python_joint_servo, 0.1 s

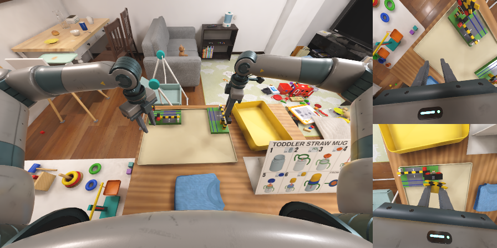R joints 91 45 -96 108 -91 84 -16, 584 -232 201, 0 1 -100, -98 20 0, 23. L joints 87 41 -84 129 -90 94 -37, 463 158 240, 0 0 -100, 81 -58 1, 39. Torso joints 717. Camera 130 -2 694, 60 -1 -80, -2 -100 0
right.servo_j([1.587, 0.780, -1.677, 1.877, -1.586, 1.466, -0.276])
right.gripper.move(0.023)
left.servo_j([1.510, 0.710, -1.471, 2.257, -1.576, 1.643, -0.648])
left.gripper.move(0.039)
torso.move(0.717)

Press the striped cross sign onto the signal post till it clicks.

right.servo_j([1.583, 0.810, -1.678, 1.858, -1.588, 1.469, -0.514])
right.gripper.move(0.000)
